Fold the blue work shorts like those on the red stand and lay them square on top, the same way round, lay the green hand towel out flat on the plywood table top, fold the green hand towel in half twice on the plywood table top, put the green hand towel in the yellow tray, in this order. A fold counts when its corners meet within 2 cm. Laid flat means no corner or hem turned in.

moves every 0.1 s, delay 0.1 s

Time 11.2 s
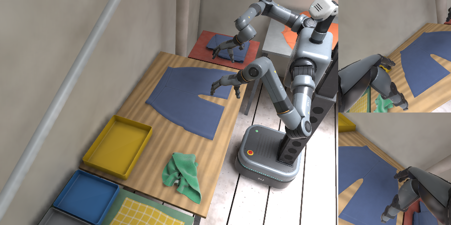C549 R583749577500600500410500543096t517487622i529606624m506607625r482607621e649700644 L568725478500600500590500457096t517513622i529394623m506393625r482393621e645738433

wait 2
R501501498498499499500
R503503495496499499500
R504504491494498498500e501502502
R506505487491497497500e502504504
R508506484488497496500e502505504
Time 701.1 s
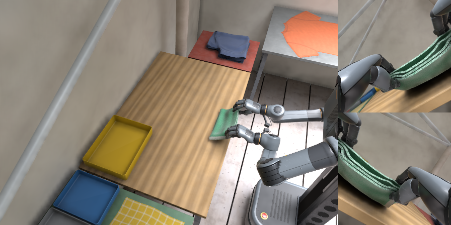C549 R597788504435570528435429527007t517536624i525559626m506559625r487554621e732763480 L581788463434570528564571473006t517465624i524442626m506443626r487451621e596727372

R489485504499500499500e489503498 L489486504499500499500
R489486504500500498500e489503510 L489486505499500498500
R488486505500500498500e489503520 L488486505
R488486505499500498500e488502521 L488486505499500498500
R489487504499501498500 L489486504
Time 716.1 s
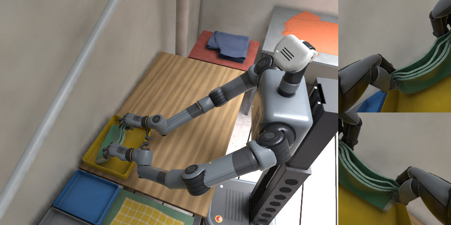C549 R437786474442579519424439524006t517536624i525559626m506559625r487553621e564746492 L425786432442580518576561476006t517465624i524442626m506443626r487451621e523718360

R504503499 L504504499
R504503498 L504503499500501499500
R504504499500501499500 L503503499
R504503499 L503503499499501499500
R504503499 L503504499
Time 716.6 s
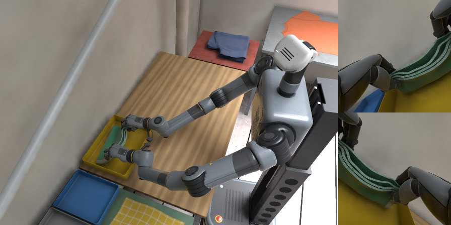C549 R439788473444581519424441526006t517536624i525559626m506559625r487553621e566748492 L427788431444580519576559474006t517465624i524442626m506443626r487451621e523718359

R505504499500501500500 L503504498500501499500
R505504499500501499500 L503504499
R504503498 L503503499500500499500
R504503498499501499500 L503503499499501499500
R504504499 L503503499499501499500
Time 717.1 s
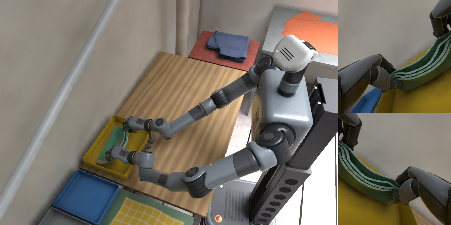C549 R442790472445581519423442527006t516536624i525559626m506558625r487553621e567749491 L429790430445582519577558473006t517465624i524442626m506443626r487451621e524719358

R504504499 L503503499
R504504499500501499500 L503504499500501499500
R504503499 L503504499
R504503499500501499500 L503504498
R504504499 L504504499500501499500
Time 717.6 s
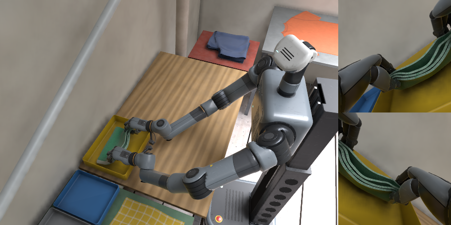C549 R444792471446582520423443528006t516536624i525559626m506558625r487553621e569750491 L430792430447582520577557472006t517465624i524442626m506443626r487451621e524719357

R504504498499501499500 L503503499
R505503498 L503503499499501499500
R504503498 L503504499
R504503499500501499500 L503504500500501499500
R505504499 L503503500500501499500
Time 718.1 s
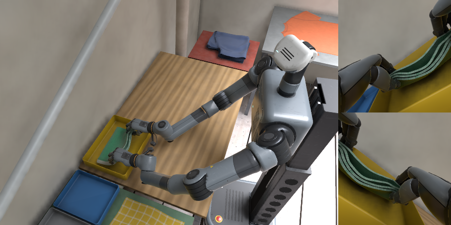C549 R446794471448583520423444530006t516536624i524558626m506558625r487553621e570751490 L432794429448583520578556470006t517465624i524442626m506443626r487452621e525720356

R505504499500501499500 L503503499
R504504499 L504503499500501499500
R504503498 L503503499
R504503499500501499500 L502503499
R503502500 L502502500
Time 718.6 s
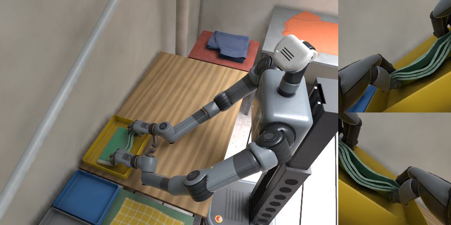C549 R448796470449584520422445531006t516536624i524558626m506558625r487553621e571752490 L433796429450584520578554469006t517465624i524442626m506443626r487452621e525720356

L502501500499501500500
hold
R500500500
hold
Rt504529487i499482492m500492496r500498499 Lt503470487i498519492m500510495r500499500
R500499500499500499500t502514494i500494496m500500498r499507500 L500499500500500499500t501485494i500507496m500500497r499490501
R500498500t501492499i501510499m500512500r499515501 L500499500500500498500t500507499i501489499m500487499r498476502e497495501
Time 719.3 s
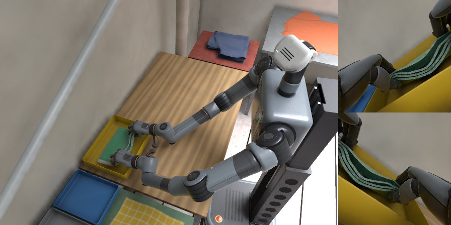C549 R449797470450584521422446531006t516536624i524558626m506558625r487553621e572753489 L434797429450584520578554468006t517465624i524442626m506443626r487451621e525720355

R500498500499500499500t501482500i502518500m500517500r498518500 L500499500500500498500t500518499i502483499m500487498r498474501
R500499500499500498500t501480500i502518500m500516500r499514500 L499498500499500498500t500520499i502482499m500483499r498483499
R500499500499500498500t500485500i501511500m500509500r499510500 L500499500499500498500r499492498
R500498500499500498500t500495500i500503500m500502500 L500498500499500498500t500505500i500496500m500494500
Ri500499500 Lt500500501
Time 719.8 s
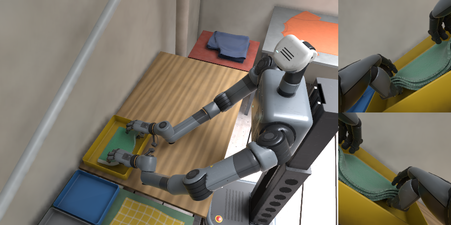C549 R449796470452586519421448532044t517517623i526578625m506578625r485574621e572753489 L434796429453586520580551468044t517484623i526423624m506424624r485424621e524718356

R500499500500500498500 L500498500500500498500i500501500
R500499500500500498500t500501500 L500499501500500498500i500501500
R500498500499500498500e498498503 L499498501499500498500t500499500
L500499501499500498500
R500499500499500499500 L501499500
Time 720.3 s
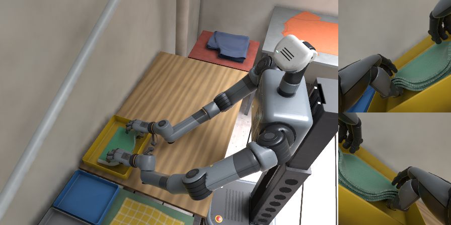C549 R449796470455588518419452533044t517516624i526577625m506577625r485577621e571752489 L434796429456588519581548467044t517484624i526423625m506423624r485423621e524717356

R500499500499500498500 L502500499499500499500
R501499499 L503499498499500499500
R502498499500500499500 L503498499500500499500
R503497499 L503496499500500499500
R504495499500500499500 L503494499499500499500
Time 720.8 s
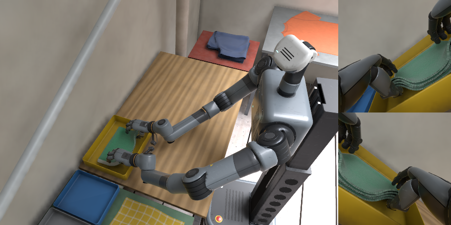C549 R449795469457589517418454533044t517516624i526577625m506577625r485577621e571752489 L435795428458589518582546467044t517483624i526423625m506423624r485423621e523715355

R505494499e501500506 L504494498
R505492499499500499500e500499509 L505493499500500499500
R504491499e499499508 L505491499500500498500
R504490498500500499500e499499507 L504489499
R504488498e499499508 L504489498
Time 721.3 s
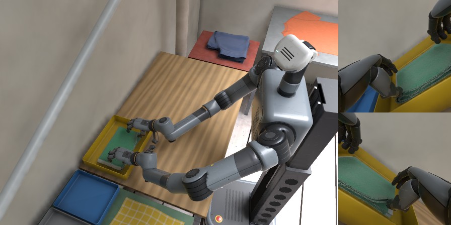C549 R451792469459590516417456534044t517516624i526577625m506577625r485577621e572752492 L437792427460590517583544466044t517483624i526423625m506423624r485423621e523711352

R504488499e499499508 L504489498
R503490499e499498507 L503490499
R502493499e498497507 L502493499
R501496500e497497506 L501495500
hold
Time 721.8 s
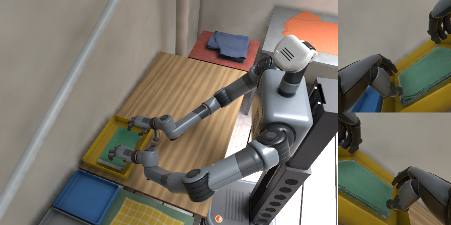C549 R453786468459590516417456534044t517516624i526577625m506577625r485577621e572751496 L439787426460590517584543466044t517483624i526423625m506423624r485423621e523706349

R500499500
hold
hold
R501494500t500496500i500504500m500504500r500505500 L501494500500499501500t500505500i500496500m500496501r500495500
R502486500t500490500i501510500m500510500r499510500 L501486500t500510500i501490500m500490501r499490500
R503477500500499501500t500485500i501515500m500515500r499515500 L503477499t500515500i501485500m500485500r499485500e500482493
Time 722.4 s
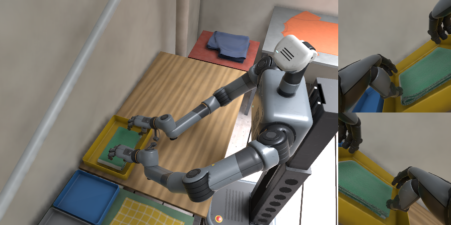C549 R453785468459590516417456534045t517516624i526578625m506578625r485578621e571751497 L439785426459590517584544467045t517484624i526422625m506422624r485422621e523705349

R506472500t500483500i502517500m500517500r499516500 L505471498500499501500t500517500i502483500m500483500r499485500e501477491
R510467500501498501500t500483499i501514500m500517499r499516499 L507467497500498502500t500518499i502484500m500483500r499484500e503475489
R515466500501497501500t500485498i501510499m500515499r499515499 L511466496500498502500t500515498i501489500m500485500r499486500e504475488
R520468503500497501500i501508498 L516469495500498501500i501492498
R526472505500497501500m500505500 L521472494501498501500r500495500
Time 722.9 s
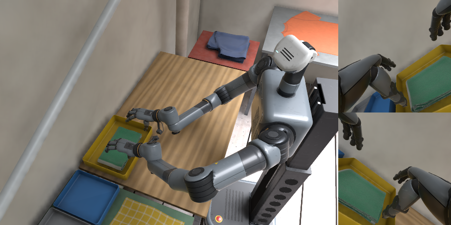C549 R457770468457589516416454531094t517491623i528600625m506602624r482602621e573751502 L442770425457589516583546469095t517509623i529397625m506397625r482398621e524693343

R530477508501497502500r500501500 L524477494
R532480510501497502500e521505521 L526480494500499501500
R533484511501497501500 L527484493500498501500e511485486
R534487512500497500500 L529487493500498501500
R535489513500498500500 L530490494500499501500
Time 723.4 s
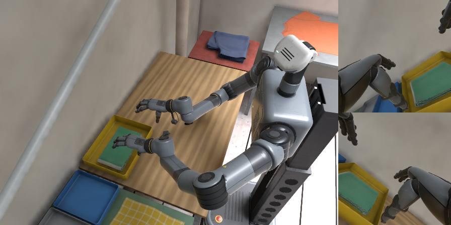C549 R474757471454588514416452525096t517487622i529606623m506607624r482607621e584754512 L455757421454588515583548472096t517513622i529397624m506393625r482393621e530685334

R536491513500498501500 L530492493500499501500
R536493512501498501500 L530493493
R536495513501498500500 L530495493500499501500
R533497512500498500500e531497518 L528498494e511496490
R529499511500498501500e529496517 L525499495e509496493
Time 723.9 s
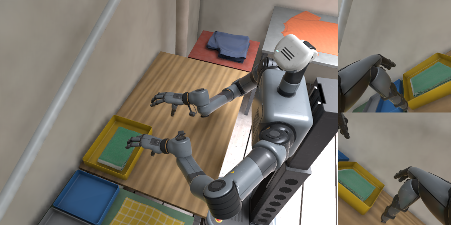C549 R493752478452587512416451521096t517487622i529606623m506607624r482607621e602755520 L471753417452587514583550474096t517513622i529397624m506393625r482393621e537682326

R523500509e524496512 L519499496500499500500
R517500506 L513500497
R508500503 L507501498
L502501499
hold
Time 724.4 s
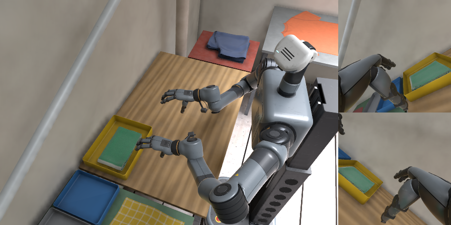C549 R504752481451586511416450520096t517487622i529606623m506607624r482607621e613753526 L480752415451586514583551475096t517513622i529397624m506393625r482393621e540681323

hold
hold
hold
hold
hold
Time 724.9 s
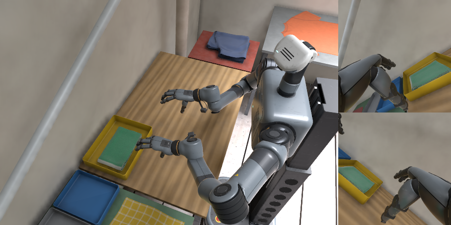C549 R504752481451587511416450520096t517487622i529606623m506607624r482607621e613753526 L480752415452586514583550475096t517513622i529397624m506393625r482393621e540681323

hold
hold
hold
hold
hold
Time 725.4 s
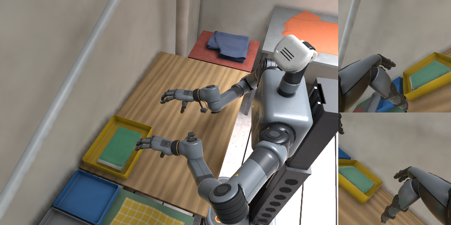C549 R504752481451587511416450520096t517487622i529606623m506607624r482607621e613753526 L480752415452586514583550475096t517513622i529397624m506393625r482393621e540681323

done
